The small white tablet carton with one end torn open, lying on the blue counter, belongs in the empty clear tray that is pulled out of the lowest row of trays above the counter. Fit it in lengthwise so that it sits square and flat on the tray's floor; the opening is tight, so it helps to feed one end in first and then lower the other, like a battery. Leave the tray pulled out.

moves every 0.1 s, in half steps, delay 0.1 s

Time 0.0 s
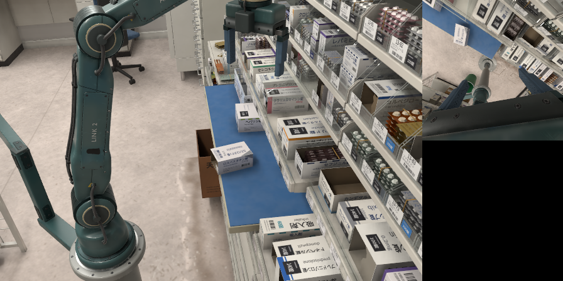C534 R519583434500600500577500436110

hold
R497506505
R495514510501502498500
R488532522503504495500
R479550537504506493500
R473568551505508490500
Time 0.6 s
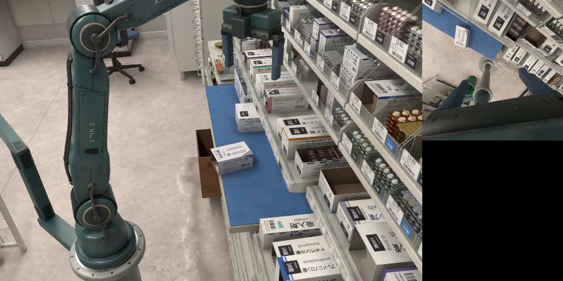C534 R516589438503600501575499434110

R470578561509512487500
R468586563510514485500
R467590566512516482500
R469588565513518482500
R471588565515518479500
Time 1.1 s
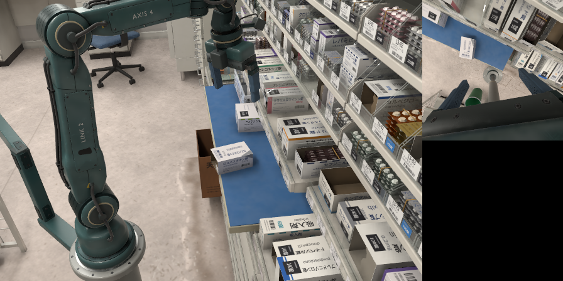C534 R509610453517598508566495425110

R472588562515518479500
R472588562515520479500
R474588562515520479500
R473590560515518479500
R475592557517518479500
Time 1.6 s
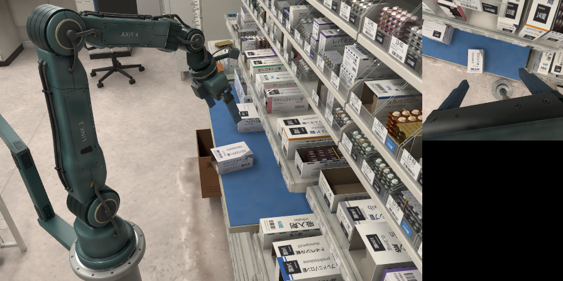C534 R502633469536592515551494414110

R475594557515518481500
R476594555515518481500
R479594552513516482500
R482594547512514482500
R485596544512512484500
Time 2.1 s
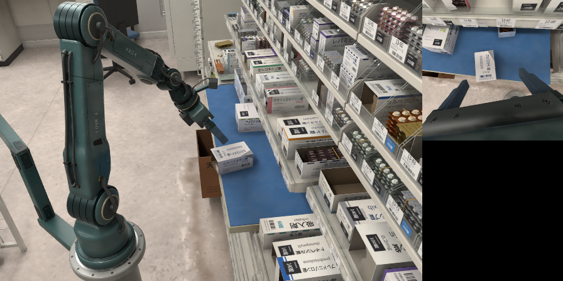C534 R496657482553582519537497407110

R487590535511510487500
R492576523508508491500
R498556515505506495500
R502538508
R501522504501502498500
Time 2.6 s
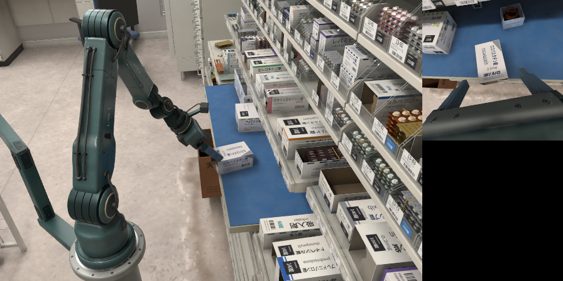C534 R495673487561577520531500405110

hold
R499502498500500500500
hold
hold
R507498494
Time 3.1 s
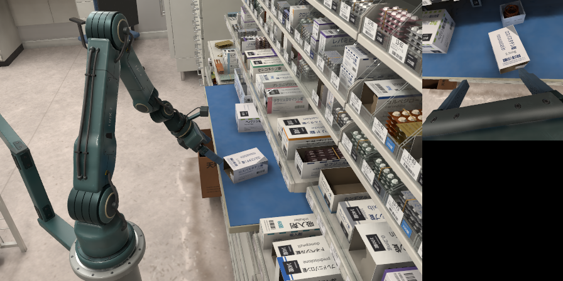C534 R495675487561577520531500405110

R515496485500498500500
R527494471500494500500
R537496460500490500500
R540498457500490500500
R535502461500490500500
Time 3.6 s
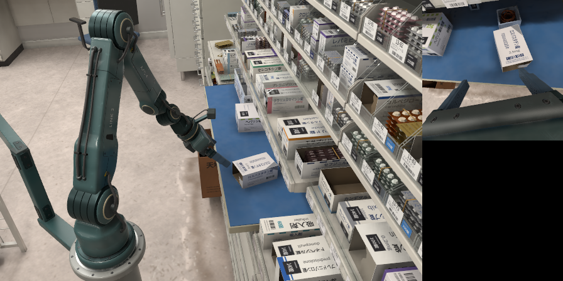C534 R501674480560577523536500407110

R525504472
R516504483
R508502491
hold
hold
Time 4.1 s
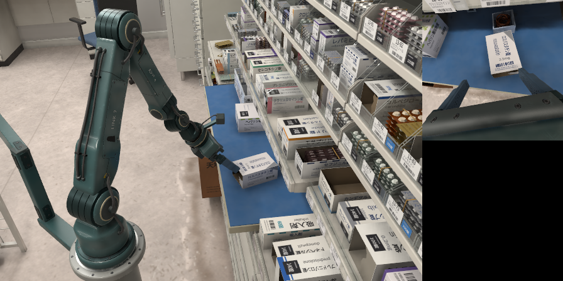C534 R505675476559577525538500408110

hold
R507498494
R515496487
R526496476500502500500
R532498472500504500500
R528500475
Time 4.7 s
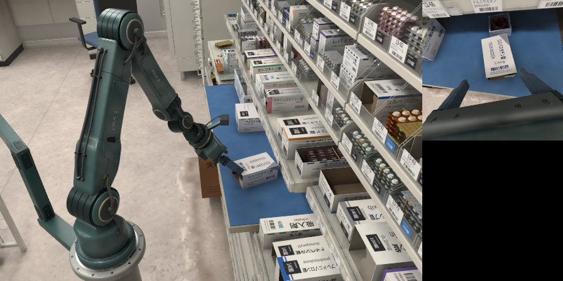C534 R510674472560577524537500407110

R518502484500502500500
R510502491
hold
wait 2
R500502500
R500508500
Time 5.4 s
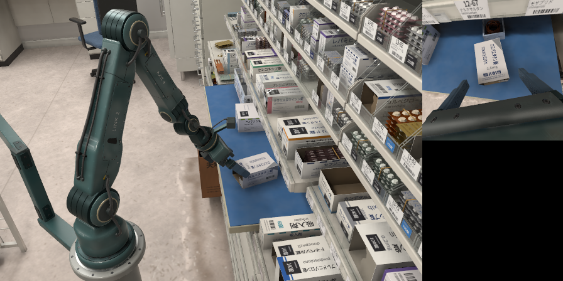C534 R512675470560577523536500407110

R502512501
R502512501
R504512501500500500489
R502512501
R502512501
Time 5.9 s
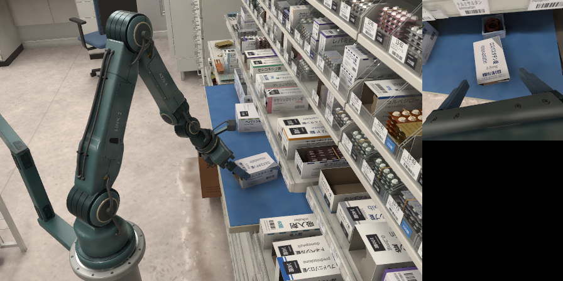C534 R513677470560577523536500407110

R502512501
R504512501
R504512501
R502510499
R500508500
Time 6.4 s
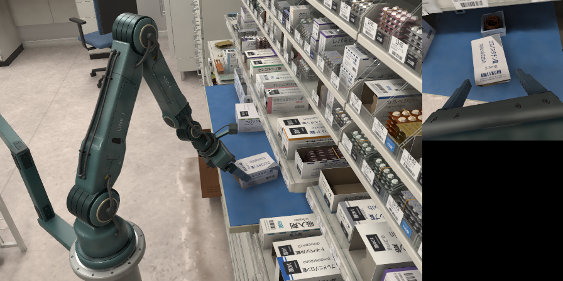C534 R514680470560577523536500407099

R500504500
hold
hold
R500500500500500500473
hold
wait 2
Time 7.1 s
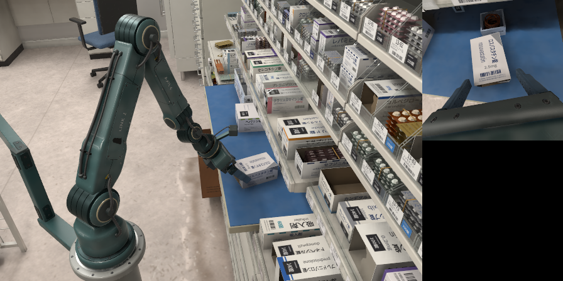C534 R514681470560577523536500407099

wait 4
R500500500500500500497
hold
hold
R495494504
R487484506
R476468509500502500500
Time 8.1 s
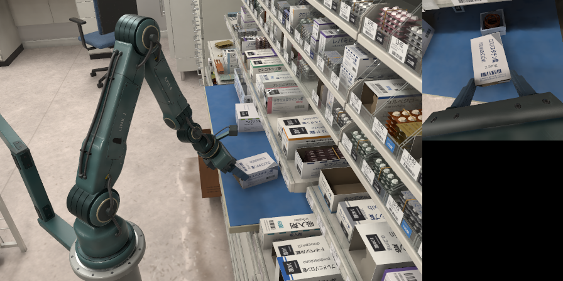C534 R513681470560577523536500407074

R466454514499504502500
R456436519499512504500
R452422522499518504500
R453408524498522507500
R460400522498524507500
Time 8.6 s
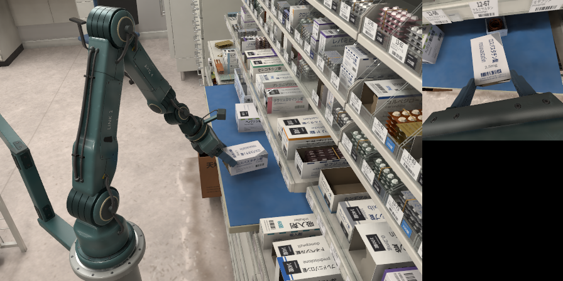C534 R503666475560578517528500404074

R474394518500522506500
R484390515499518504500
R491388513499514504500
R493392510499512502500
R495406505501508502500
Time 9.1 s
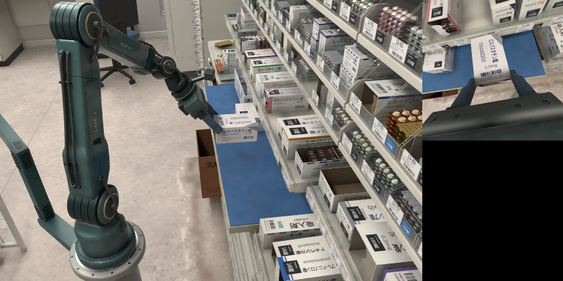C534 R498638479558581507512500401074

R499422502
R501442502
R501464502
R501484502
hold
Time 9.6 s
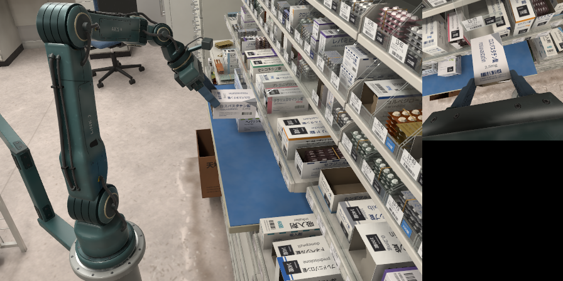C534 R497623480557582506509501400074

hold
hold
R500490500
R502478499
R502456499
R506436500499500502500
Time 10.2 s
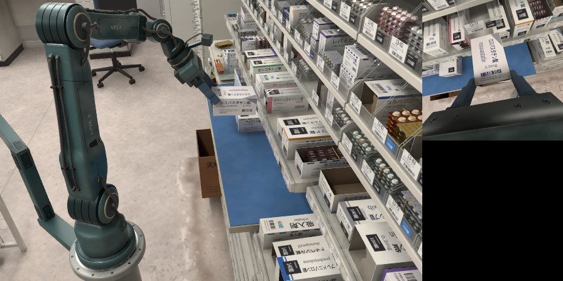C534 R498620480557582506509501400074

R515414502499500504500
R532406503499502504500
R557428504498502507500
R581458508498500509500
R594488508498500509500
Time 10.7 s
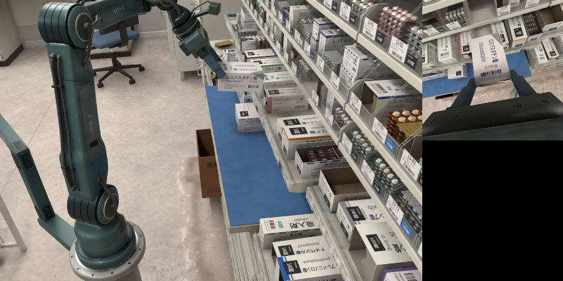C534 R506601480553584505509500400074

R594504508498500509500
R586512509
R577512507499500504500
R569512507
R560512506501500502500
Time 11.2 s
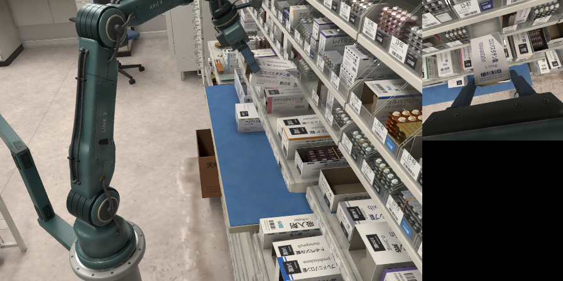C534 R527602482548588504509500400074

R551512504
R540514503501500498500
R523518502502502491500
R507520502501500489500
R496518501501500487500
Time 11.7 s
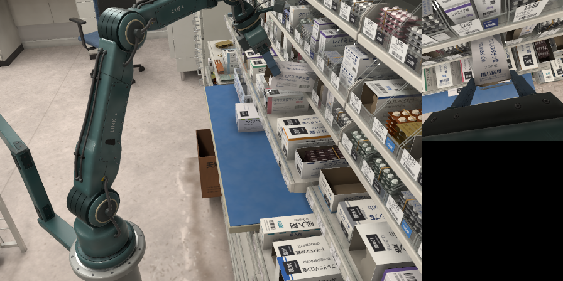C534 R537606483550586504508500400074

R494516500501500487500
R492514500501500487500
R494514500502500487500
R494514500503500489500
R496510499501500489500
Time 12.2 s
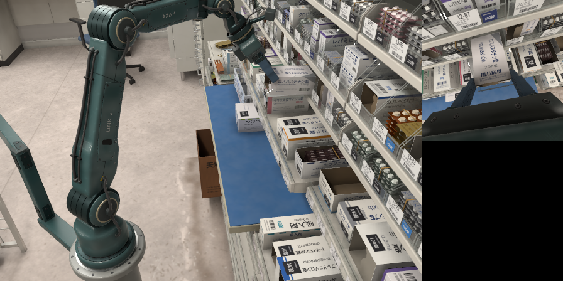C534 R536610483559581505508500400074

R496508499500500492500
R498506499500500494500
R498504499
R500502500499500498500
hold
